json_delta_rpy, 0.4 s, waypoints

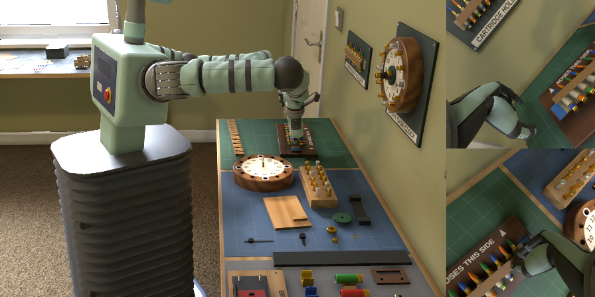R 554 -177 54, 39 62 -68, -32 -60 -73, 0, tips 13 32 104, 17 43 105, 4 42 105. L 676 28 96, 10 -6 -99, -85 52 -12, 29, tips 12 -10 104, 13 -68 105, 5 -36 62. Base. Camera -437 -1441 753, 44 79 -42, 87 -49 -1

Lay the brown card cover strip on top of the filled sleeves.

{"right": {"position": {"x": -2.7, "y": -6.1, "z": -0.4}, "rotation": {"roll": -0.1, "pitch": -0.3, "yaw": 3.3}, "thumb": {"thumb_x": 0.2, "thumb_y": 5.4, "thumb_z": -0.9}, "index": {"index_x": -0.4, "index_y": -3.6, "index_z": -1.3}, "middle": {"middle_x": 0.0, "middle_y": -0.2, "middle_z": -0.1}}, "left": {"position": {"x": 0.0, "y": 0.1, "z": -0.1}, "thumb": {"thumb_x": 0.1, "thumb_y": 0.3, "thumb_z": 0.0}, "index": {"index_x": 0.0, "index_y": 0.2, "index_z": 0.0}, "middle": {"middle_x": 0.0, "middle_y": -0.1, "middle_z": -0.3}}, "base": {"forward": 0.0, "left": -0.1, "turn_left": 0.0}}
